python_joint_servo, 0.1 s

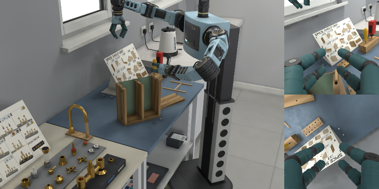R joints 98 62 -77 95 -84 110 -153, 474 -330 1271, 0 0 -100, 99 13 0, 26, tips 19 -21 131, 19 21 131, -19 21 131, -19 -21 131. L joints 73 52 -117 133 -77 -16 -154, 318 -55 1133, 21 -96 -17, -94 -16 -29, 20, tips 19 18 131, 19 -18 131, -19 -18 131, -19 18 131. Torso joints 873. Base. Camera 1010 1743 1869, -29 -86 -43, -95 32 0
right.servo_j([1.710, 1.088, -1.344, 1.664, -1.474, 1.914, -2.678])
right.gripper.move(0.026)
right.move_thumb(0.019, -0.021, 0.131)
right.move_index(0.019, 0.021, 0.131)
right.move_middle(-0.019, 0.021, 0.131)
right.move_ring(-0.019, -0.021, 0.131)
left.servo_j([1.270, 0.909, -2.040, 2.316, -1.338, -0.284, -2.692])
left.gripper.move(0.020)
left.move_thumb(0.019, 0.018, 0.131)
left.move_index(0.019, -0.018, 0.131)
left.move_middle(-0.019, -0.018, 0.131)
left.move_ring(-0.019, 0.018, 0.131)
torso.move(0.873)
base.move(0.000, 0.000, 0.000)

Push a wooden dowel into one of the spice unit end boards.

right.servo_j([1.710, 1.088, -1.344, 1.663, -1.474, 1.914, -2.678])
left.servo_j([1.235, 0.842, -2.044, 2.256, -1.338, -0.310, -2.712])
